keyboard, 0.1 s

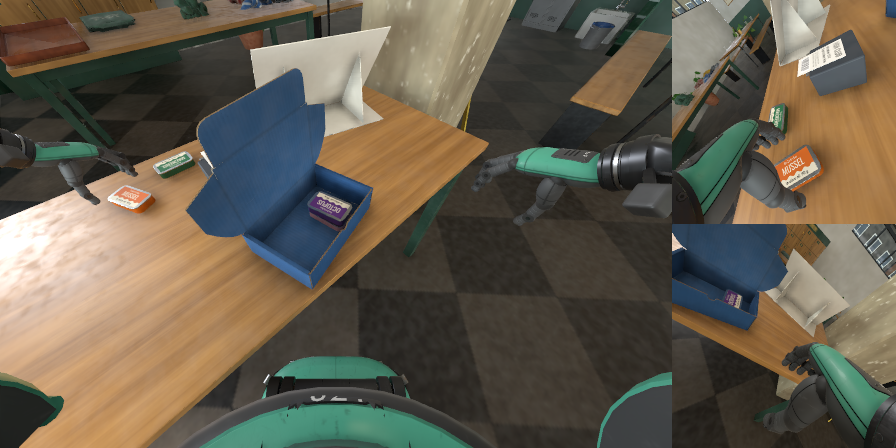R 303 313 276, -8 99 11, -57 -13 81, 76, tips 15 1 124, 21 92 125, 4 93 126, -13 92 121, -27 94 107. L -537 384 391, 2 100 1, -36 1 -93, 85, tips 15 3 124, 21 -96 125, 4 -97 125, -12 -97 122, -28 -98 106. Base. Head 0 46. Camera 1264, 0 81 58, 100 0 0

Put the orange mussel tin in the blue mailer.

L> x1
